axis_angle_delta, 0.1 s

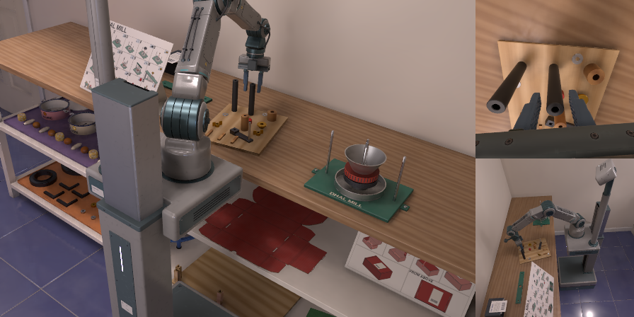R 595 144 122, -16 -7 -98, 38 -92 1, 40. Base. Camera -876 -844 929, 69 49 -53, 60 -80 4

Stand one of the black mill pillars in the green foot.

position: 0.0 0.0 0.0; gripper: 0.0
base: 0.0 0.0 0.0
